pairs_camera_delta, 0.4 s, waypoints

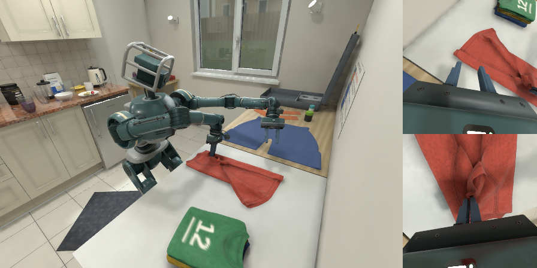R 65 118 1050, -11 95 28, -55 18 -82, 4. L 362 36 924, -12 96 -24, -98 -8 20, 39. Base. Camera 1460, -3 -87 -49

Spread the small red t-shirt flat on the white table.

R: position x=-1 y=+6 z=-5 grip=+2 | L: rotation rx=-0.1 ry=-0.1 rz=-0.1
